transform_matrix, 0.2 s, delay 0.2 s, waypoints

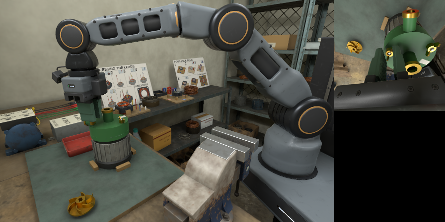R 606 -125 1087, 0 0 -100, -54 -84 0, 15. Base. Camera 546 368 1259, -26 -90 -34, -96 29 -2
matrix: 0.843 -0.538 0.002 0.606 -0.538 -0.843 0.004 -0.125 0.000 -0.004 -1.000 1.087; gripper: 0.015
base: 0.000 0.000 0.000

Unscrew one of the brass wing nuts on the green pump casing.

matrix: 0.890 -0.455 0.003 0.607 -0.455 -0.890 0.006 -0.125 0.000 -0.007 -1.000 1.085; gripper: 0.014
